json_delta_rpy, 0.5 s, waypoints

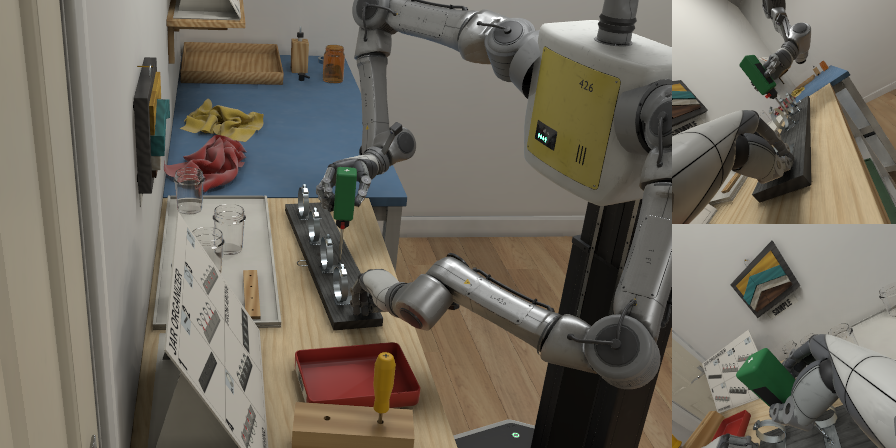R 448 -272 187, 44 84 -32, 88 -47 0, 36, tips 14 23 134, 25 75 135, 7 76 136, -11 76 131. L 472 -82 32, 3 -47 -88, -5 88 -47, 0, tips 19 -54 132, 24 -62 136, 6 -49 131, -11 -55 131. Camera 1207 1177 968, -41 -79 -46, -90 43 6

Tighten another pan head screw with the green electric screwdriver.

{"right": {"position": {"x": -0.1, "y": 0.1, "z": -3.9}, "grip": 0.21, "thumb": {"thumb_x": 4.0, "thumb_y": 30.0, "thumb_z": -9.0}, "index": {"index_x": -1.0, "index_y": -15.7, "index_z": -4.0}, "middle": {"middle_x": -1.0, "middle_y": -10.5, "middle_z": -3.8}, "ring": {"ring_x": -0.5, "ring_y": -3.8, "ring_z": -1.0}}, "left": {"position": {"x": -1.5, "y": 0.8, "z": -5.3}, "rotation": {"roll": 0.2, "pitch": 0.4, "yaw": 0.0}, "thumb": {"thumb_x": 1.8, "thumb_y": -21.1, "thumb_z": -11.5}, "index": {"index_x": -2.6, "index_y": 19.6, "index_z": -7.7}, "middle": {"middle_x": -0.3, "middle_y": 2.9, "middle_z": -1.0}}}
